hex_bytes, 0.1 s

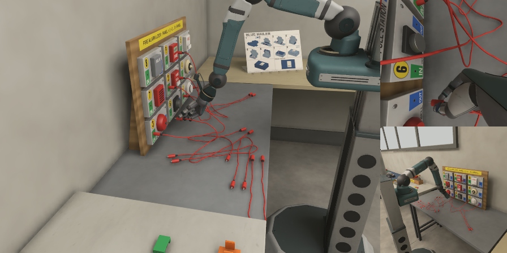R -58 554 1196, -87 41 -26, 25 84 49, 2, tips 15 35 125, 16 58 126, 7 45 64. Base. Camera 1442, -2 45 89, 100 4 0

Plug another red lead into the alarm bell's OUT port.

84A80586C7F980D806FFF800800800800800800800800800800800800
